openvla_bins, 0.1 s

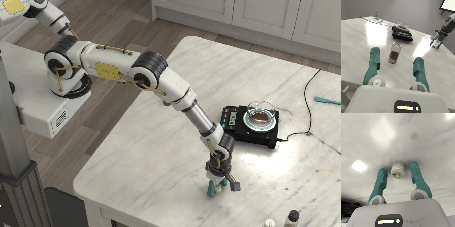R 150 237 1557, -1 72 69, -71 48 -51, 48. L -109 -139 1814, 95 25 -17, -29 66 -69, 72. Camera 1265, 1 -72 -69

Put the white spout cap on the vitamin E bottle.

128 128 128 128 128 128 67 128 128 128 128 128 128 255
